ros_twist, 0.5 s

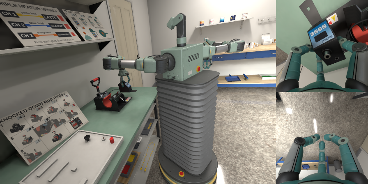R 105 -588 978, 0 0 -100, 100 -6 0, 14, tips 0 -15 147, 13 8 146, -13 7 146. L 533 213 979, 0 0 -100, -48 88 0, 45, tips 0 50 147, 10 -17 141, -12 -17 142. Base. Camera -535 843 1372, 75 -54 -38, -63 -76 -15

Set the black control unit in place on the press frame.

right_twist: {linear: {x: -0.001, y: 0.000, z: 0.000}, angular: {x: 0.00, y: 0.00, z: 0.00}}
right_gripper: {position: 0.014}
right_thumb: {thumb_x: 0.000, thumb_y: 0.000, thumb_z: 0.000}
right_index: {index_x: 0.000, index_y: 0.000, index_z: 0.000}
right_middle: {middle_x: 0.000, middle_y: 0.000, middle_z: 0.000}
left_twist: {linear: {x: 0.000, y: -0.001, z: -0.004}, angular: {x: 0.00, y: 0.00, z: 0.00}}
left_gripper: {position: 0.030}
left_thumb: {thumb_x: 0.000, thumb_y: 0.000, thumb_z: 0.000}
left_index: {index_x: 0.000, index_y: 0.000, index_z: 0.000}
left_middle: {middle_x: 0.000, middle_y: 0.000, middle_z: 0.000}
cmd_vel: {linear: {x: 0.000, y: 0.000}, angular: {z: 0.000}}
